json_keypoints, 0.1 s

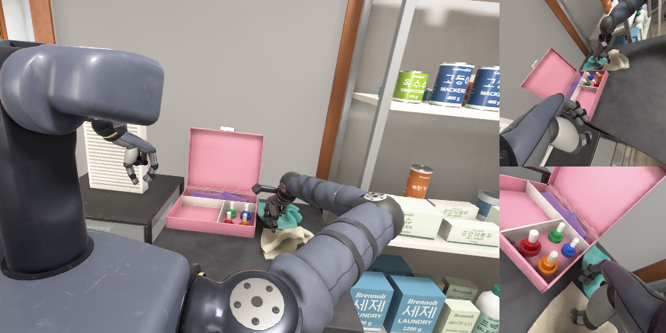R 676 -274 42, -2 0 -100, 97 24 -2, 53, tips 14 12 124, 25 81 126, 6 81 125, -10 41 66, -22 40 58. L 489 101 243, 0 0 -100, -78 62 0, 16, tips 15 -31 124, 24 -62 125, 7 -62 125, -10 -40 66, -21 -39 60. Base. Camera -184 -211 545, 94 3 -33, 7 -99 9
{"right": {"points": [678.0, -273.9, 161.8, 640.4, -282.9, 42.5, 711.5, -265.5, 41.2], "thumb": [14.2, 12.5, 123.5], "index": [24.5, 80.6, 126.0], "middle": [5.8, 80.8, 125.5], "ring": [-9.7, 40.6, 66.0], "little": [-21.8, 39.8, 58.3]}, "left": {"points": [489.3, 100.5, 362.7, 474.9, 112.1, 242.8, 503.4, 89.6, 242.7], "thumb": [15.0, -31.1, 124.1], "index": [23.7, -62.2, 125.3], "middle": [6.5, -62.5, 124.9], "ring": [-9.9, -40.0, 65.8], "little": [-21.0, -39.1, 59.7]}, "base": [0.0, 0.0, 0.000]}

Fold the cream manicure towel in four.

{"right": {"points": [678.5, -271.8, 158.2, 640.6, -275.4, 38.8, 712.5, -268.2, 37.6], "thumb": [14.6, 13.1, 124.0], "index": [25.0, 80.8, 125.7], "middle": [5.8, 81.3, 125.6], "ring": [-9.7, 40.6, 65.8], "little": [-21.7, 39.9, 58.6]}, "left": {"points": [489.4, 100.8, 362.5, 475.1, 112.4, 242.5, 503.5, 90.0, 242.4], "thumb": [14.9, -30.6, 124.2], "middle": [6.3, -62.7, 125.4], "ring": [-10.0, -39.9, 65.7], "little": [-20.8, -39.1, 59.9]}, "base": [0.1, 0.0, 0.000]}
